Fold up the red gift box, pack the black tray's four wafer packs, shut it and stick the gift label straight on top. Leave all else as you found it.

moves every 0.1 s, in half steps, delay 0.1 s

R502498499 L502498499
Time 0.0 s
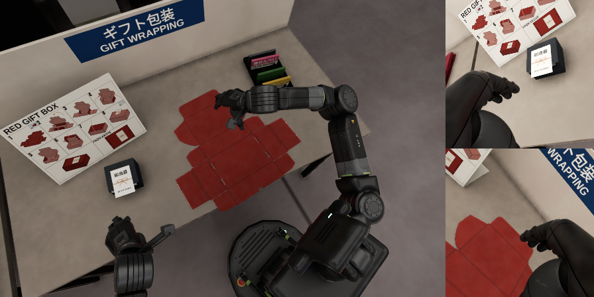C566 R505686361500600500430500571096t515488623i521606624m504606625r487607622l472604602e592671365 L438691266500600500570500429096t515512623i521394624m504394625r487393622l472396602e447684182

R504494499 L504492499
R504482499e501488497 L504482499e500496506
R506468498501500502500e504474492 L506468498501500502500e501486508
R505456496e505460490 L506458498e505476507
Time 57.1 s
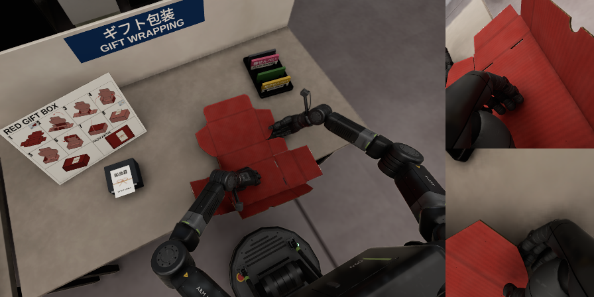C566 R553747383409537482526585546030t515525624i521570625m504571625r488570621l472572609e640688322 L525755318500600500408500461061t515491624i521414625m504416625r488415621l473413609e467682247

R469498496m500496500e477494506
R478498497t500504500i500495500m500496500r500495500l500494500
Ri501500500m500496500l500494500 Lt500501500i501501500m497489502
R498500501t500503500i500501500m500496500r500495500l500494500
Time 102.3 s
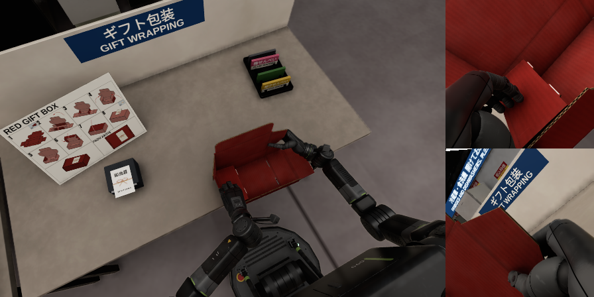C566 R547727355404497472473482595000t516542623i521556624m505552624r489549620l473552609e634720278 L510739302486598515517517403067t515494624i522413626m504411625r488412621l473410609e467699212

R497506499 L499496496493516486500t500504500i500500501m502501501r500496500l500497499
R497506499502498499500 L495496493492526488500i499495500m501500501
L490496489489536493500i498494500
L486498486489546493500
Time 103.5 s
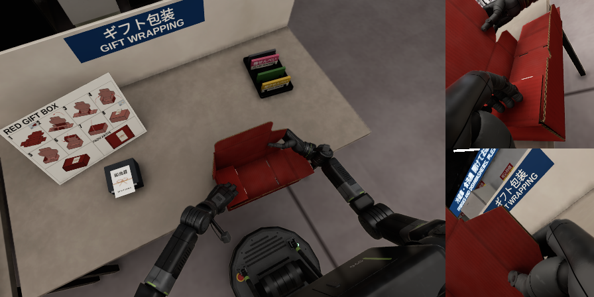C566 R547727355404497471472479594000t516542623i521556625m505551624r489548620l473552609e633720279 L504738299512599510433516428068t515494624i521411625m504412625r488412621l473410609e450673210

L494512506515538482500t500498500i500502500m500501501r500502500l500501500e521546505
L500510506512530485500t500497500i500505500m500505501r500504500l500504500
L504506505507520489500t500496500i500502500m500501501r500506500l500506500
L506504504504514492500t501485499i500507500m500503500
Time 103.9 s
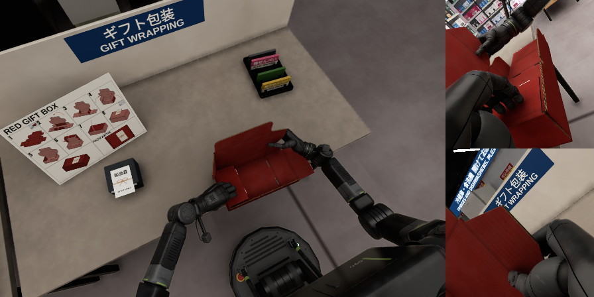C566 R547727355404497471472479594000t516542623i521556624m505551624r488548619l473552609e633720279 L503740301526595516421531447061t515490624i521414625m504415625r488415621l473414609e453680211

L508504504502510495500t502475496i500512499m500506499r500503500l499503500
L510504503502508495500t502474495i500515499m500509499r500503500l500503500
L509504501502506495500t502476493i500516498m500511499r500506500l500506500
L506504500502506495500t500491498i500512499m500509500r500509500l500508500
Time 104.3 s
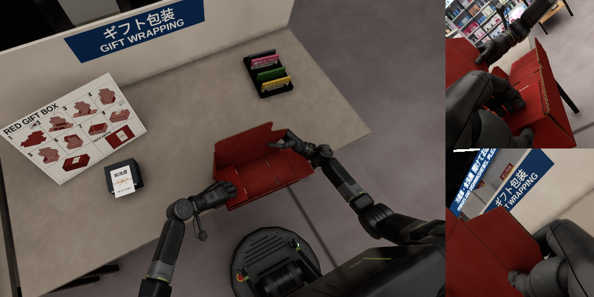C566 R547727355404497471472479594000t516542623i521556624m505551624r488548619l473552609e633720279 L504740302532593517419536454029t517467621i521424625m504421624r488420621l473419609e455683213

L507504502501506496500t499499500i500506499m500505500r500508500l500507500
L510506503501508496500t499506502i500501500m500502501
L512506504501506497500t499507501i500499500
L511508502501504497500t499506502i500497501m500499501
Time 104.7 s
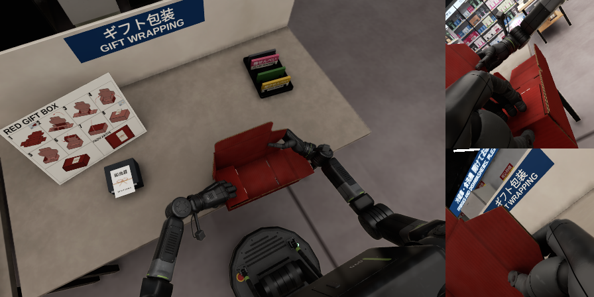C566 R547727355404497471472479594000t516542623i521556624m505551624r488548619l473552609e633720279 L505740303536591518419541458028t516471623i521428625m504426625r488429621l473427609e456685214

Lt499504501
Lt499503501
Lm500498500
Lt500502500
L504506499495502504500i500499500
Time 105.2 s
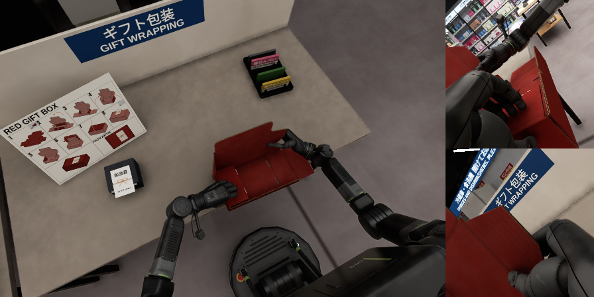C566 R547727355404497471472479594000t516542623i521556624m505551624r488548619l473552609e633720279 L506740303538591518419542459036t515477624i521426626m504425625r488429621l473427609e457686214

L504506501494504508500t500501500
L506508500492504513500
L508512499492504518500t500503501m500501502r500496500l500496500
L508516497492504518500t500503500
